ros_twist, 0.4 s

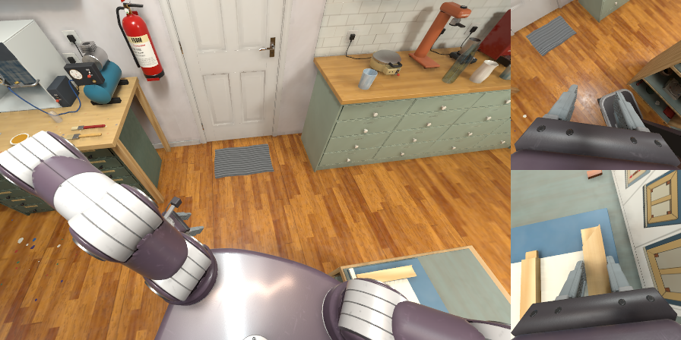R 35 -589 48, 21 -55 -81, -93 -36 0, 40. L 233 306 213, 50 -28 -82, -50 -87 -1, 66. Base. Camera 11 16 932, 57 14 -81, 23 -97 0

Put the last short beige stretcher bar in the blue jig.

right_twist: {linear: {x: -0.005, y: 0.008, z: 0.000}, angular: {x: 0.00, y: 0.00, z: 0.00}}
right_gripper: {position: 0.030}
left_twist: {linear: {x: 0.000, y: 0.000, z: 0.000}, angular: {x: 0.00, y: 0.00, z: 0.00}}
left_gripper: {position: 0.066}
cmd_vel: {linear: {x: 0.000, y: 0.000}, angular: {z: 0.000}}
